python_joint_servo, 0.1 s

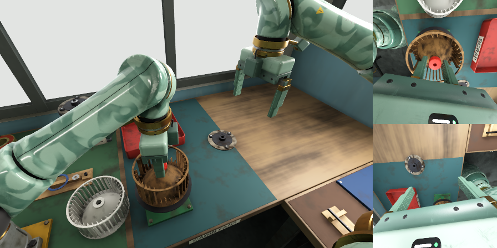R joints 112 75 -79 111 -135 144 -109, 409 -394 1101, 0 0 -100, -100 0 0, 110. L joints 86 -12 -68 80 130 -145 -151, 414 -123 1007, 0 -1 -100, 90 -43 0, 37. Torso joints 294. Base. Camera 158 -44 1341, 67 -39 -63, -50 -86 0
right.servo_j([1.949, 1.308, -1.374, 1.929, -2.356, 2.510, -1.895])
right.gripper.move(0.110)
left.servo_j([1.505, -0.218, -1.185, 1.398, 2.266, -2.527, -2.642])
left.gripper.move(0.037)
torso.move(0.294)
base.move(0.000, 0.000, 0.000)

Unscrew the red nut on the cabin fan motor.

left.servo_j([1.505, -0.220, -1.184, 1.394, 2.265, -2.528, -2.645])
